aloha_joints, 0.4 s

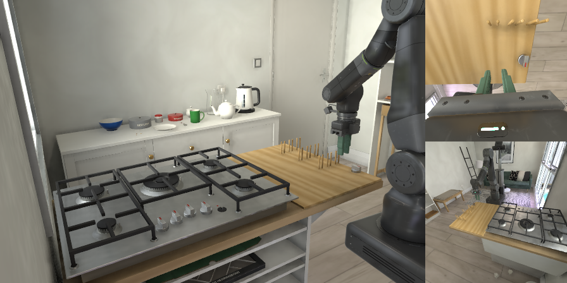R joints 4 19 109 0 52 -13, 400 -87 115, 0 0 -100, 16 -99 0, 23. Torso joints 459. Base. Camera -428 799 519, 88 -37 -30, -40 -92 -4
[0.065, 0.338, 1.906, 0.003, 0.902, -0.232, 0.21, 0.459, 0.000, 0.000, 0.000]

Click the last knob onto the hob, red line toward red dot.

[0.284, 0.440, 1.823, -0.001, 0.875, -0.457, 0.21, 0.459, 0.000, 0.000, 0.000]
